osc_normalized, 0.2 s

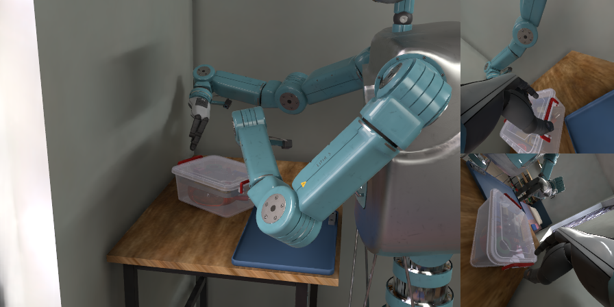R 597 -269 129, 21 33 -92, -28 92 26, 24, tips 15 20 125, 15 74 126, 7 43 71. L 403 -130 124, 5 -30 -95, -15 94 -30, 40, tips 15 -10 125, 15 -85 126, 6 -43 74. Base. Camera 192 1244 598, 19 -94 -30, -98 -20 1

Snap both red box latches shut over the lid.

[-0.022, 0.000, 0.177, 0.000, 0.000, 0.000, 0.03, 0.000, -0.070, 0.002, 0.001, 0.068, 0.001, 0.000, 0.000, 0.019, 0.013, 0.059, 0.170, 0.000, 0.000, 0.000, -0.29, 0.000, 0.066, -0.002, 0.000, -0.061, -0.002, 0.000, 0.000, 0.000, 0.000, 0.000, 0.000]
